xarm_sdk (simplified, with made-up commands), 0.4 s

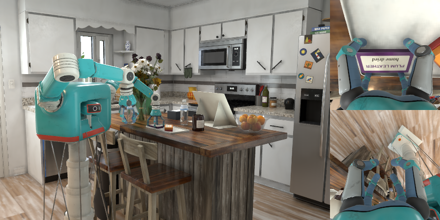R 401 -141 1121, 0 19 -98, -97 24 4, 40, tips 0 -27 123, 26 0 123, 0 27 123, -26 0 123. L 238 663 948, 1 0 -100, 98 21 1, 102, tips 0 57 123, 57 0 123, 0 -57 123, -57 0 123. Base. Camera 1013 -1415 1340, -32 94 -12, 95 32 0
right.set_servo_cartesian([400.9, -141.1, 1120.8, 177.4, 10.9, -104.3])
right.set_gripper_position(269)
right.move_thumb(0.0, -26.7, 123.1)
right.move_index(26.4, 0.0, 123.3)
right.move_middle(0.0, 26.6, 123.2)
right.move_ring(-26.3, 0.0, 123.1)
left.set_servo_cartesian([237.6, 662.9, 947.5, 179.4, 0.3, 102.3])
left.set_gripper_position(685)
left.move_thumb(0.0, 57.5, 123.2)
left.move_index(57.3, 0.0, 123.0)
left.move_middle(0.0, -57.5, 122.9)
left.move_ring(-57.3, 0.0, 122.9)
base.move(0.0, 0.0, 0.0)

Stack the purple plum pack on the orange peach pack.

right.set_servo_cartesian([400.7, -141.0, 1120.8, 177.4, 10.9, -104.3])
right.set_gripper_position(270)
right.move_thumb(0.0, -27.1, 122.5)
right.move_index(26.7, 0.0, 123.4)
right.move_middle(0.0, 26.9, 123.3)
right.move_ring(-27.0, 0.0, 123.0)
left.set_servo_cartesian([237.4, 662.9, 947.6, 179.4, 0.3, 102.3])
left.set_gripper_position(610)
left.move_thumb(0.0, 52.5, 123.3)
left.move_index(51.3, 0.0, 123.0)
left.move_middle(0.0, -51.5, 122.9)
left.move_ring(-51.3, 0.0, 122.9)
